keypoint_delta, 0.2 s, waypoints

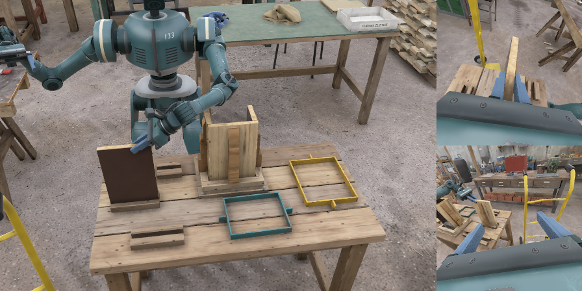R -726 634 1227, 48 28 -83, -84 -10 -53, 110. L -281 790 986, -82 56 -11, -13 0 99, 18. Base. Camera 1063, -1 62 78, 100 1 0

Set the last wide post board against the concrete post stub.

R500500500 L500488500502500482498500518 B500500500
